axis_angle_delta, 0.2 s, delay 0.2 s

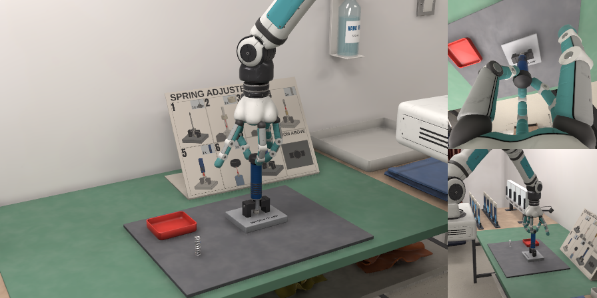R 523 313 937, 0 0 -100, -92 -40 0, 30, tips 0 -22 146, 89 -29 145, 14 18 147, -14 19 146, -97 -32 142. Camera -653 934 1417, 86 -39 -33, -42 -91 -2

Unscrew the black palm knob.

position: 0.0 0.1 0.0; rotation: -0.06 0.06 -1.00 1.0; gripper: 1.7; thumb: 0.0 -0.1 0.0; index: 0.1 0.0 -0.1; middle: 0.1 0.0 0.0; ring: 0.0 0.1 0.0; little: -0.1 0.0 0.0
